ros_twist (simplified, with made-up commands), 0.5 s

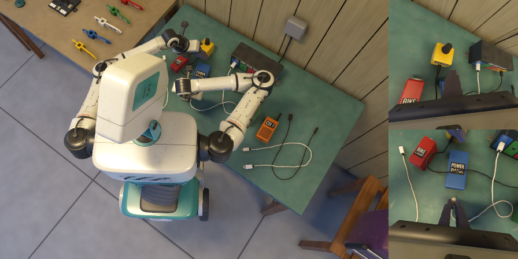R 382 -127 816, 32 -10 -94, -29 -96 0, 13. L 575 -179 844, 21 -55 -81, -25 -83 50, 0. Base. Camera -240 -193 2095, 33 4 -94, 4 -100 -3

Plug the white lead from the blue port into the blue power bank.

right_twist: {linear: {x: 0.007, y: -0.001, z: -0.007}, angular: {x: 0.00, y: 0.00, z: 0.00}}
right_gripper: {position: 0.000}
left_twist: {linear: {x: 0.001, y: -0.006, z: -0.010}, angular: {x: 0.00, y: 0.00, z: 0.00}}
left_gripper: {position: 0.000}
cmd_vel: {linear: {x: 0.000, y: 0.000}, angular: {z: 0.000}}
